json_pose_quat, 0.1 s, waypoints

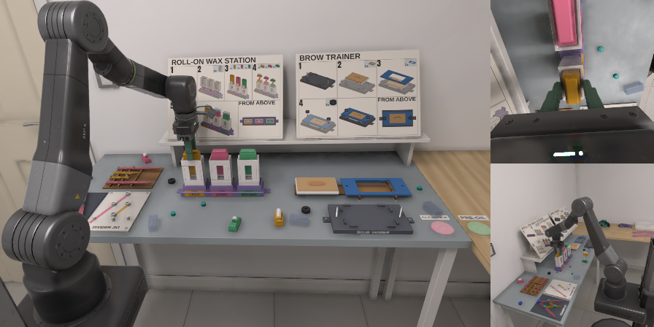R 553 -187 1002, 0 0 -100, -100 1 0, 38. Base. Camera -442 -462 1504, 87 8 -48, 7 -100 -5
{"arm": {"position": [0.553, -0.187, 1.002], "rotation": [0.000, 0.703, -0.711, 0.002], "gripper": 0.038}, "base": [0.000, 0.000, 0.000]}

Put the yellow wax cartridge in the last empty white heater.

{"arm": {"position": [0.553, -0.186, 1.002], "rotation": [0.000, 0.701, -0.713, 0.000], "gripper": 0.040}, "base": [0.000, 0.001, 0.000]}
